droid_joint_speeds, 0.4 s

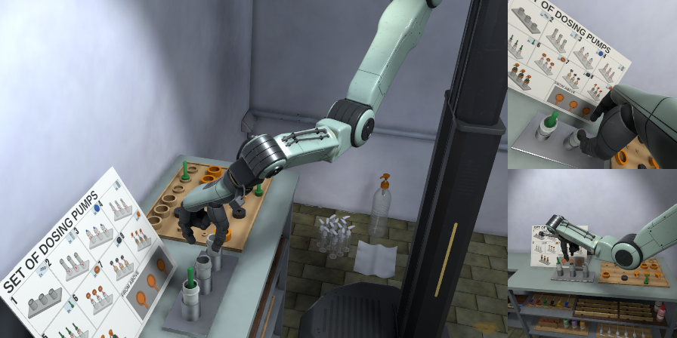R joints -61 38 66 -35 -90 70, 510 539 156, 0 3 -100, 97 -23 0, 24, tips 19 25 149, 20 85 150, 8 52 88, -14 48 79. Torso joints 742. Camera 267 1446 883, 13 -86 -50, -98 -17 4

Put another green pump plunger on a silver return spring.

[0.12, -0.42, 0.76, -0.09, -0.46, 0.03, 0.82, 0.000, 0.007, 0.000, 0.000, 0.000, 0.000, -0.001, 0.002, 0.002, 0.000, 0.000, 0.004, 0.000]
